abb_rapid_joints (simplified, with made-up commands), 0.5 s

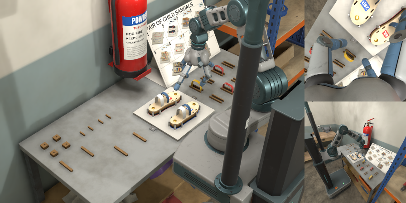R joints 100 -83 28 105 -4 47 -15, 404 -264 108, 1 4 -100, 100 0 1, 64, tips 0 -41 158, 124 0 139, 0 42 157, -124 0 139. Torso joints 592. Base. Camera -504 1022 1263, 52 -58 -63, -74 -67 0
MoveAbsJ [99.9,-82.5,27.7,105.4,-3.7,47.3,-14.7], v10, fine, tool0;
g_MoveTo 63.9;
Set_thumb [0.0,-41.4,157.6];
Set_index [123.6,0.0,138.5];
Set_middle [0.0,41.5,157.5];
Set_ring [-123.5,0.0,138.6];
Set_torso [591.8];
Set_base [0.0,0.0,0.0];

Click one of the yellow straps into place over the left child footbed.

MoveAbsJ [95.9,-70.4,39.3,93.3,-4.7,48.3,-21.5], v200, fine, tool0;
Set_thumb [0.0,-41.3,157.7];
Set_index [123.5,0.0,138.4];
Set_middle [0.0,41.9,157.4];
Set_ring [-124.0,0.0,138.1];
Set_torso [593.8];
